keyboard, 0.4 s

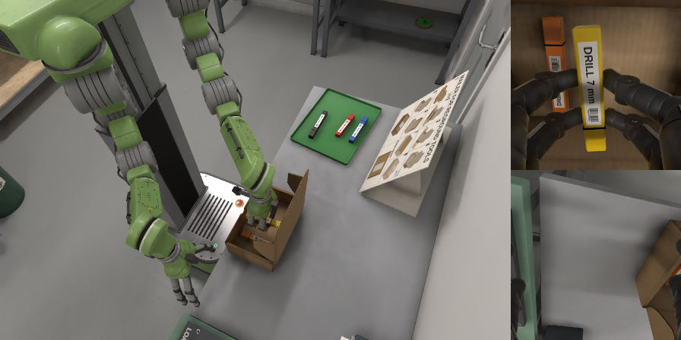R -236 951 306, 24 97 -5, 21 0 98, 126, tips 19 -74 147, 18 74 147, -18 74 147, -18 -74 147. L -59 1017 496, 0 100 1, 45 -1 89, 13, tips 19 10 146, 18 -19 145, -18 -16 145, -18 13 144. Base. Camera 1900, -7 83 55, 100 9 0

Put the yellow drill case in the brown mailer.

R> x1 L> d2 f56 s1 x13 thumb 0 4 3 index 0 -7 4 middle -1 -5 3 ring 0 4 4
